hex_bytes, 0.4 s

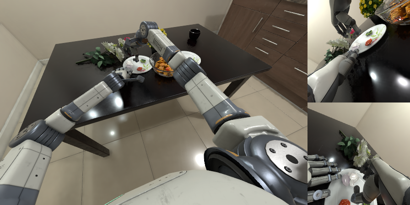R -135 341 566, -14 98 12, -75 -18 63, 25, tips 16 19 107, 16 75 108, 6 44 75, -10 40 66, -22 39 60. L -161 425 436, -4 96 26, 17 27 -95, 31, tips 55 -104 74, 27 -145 95, 4 -153 102, -17 -145 97, -40 -122 85. Camera 1145, 0 81 59, 100 0 0

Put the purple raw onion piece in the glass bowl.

89C80290F800800800B927FE7F4807800800800800800800800800800800800800800800800800800800B638008008007F981D816800800800800800800800800800
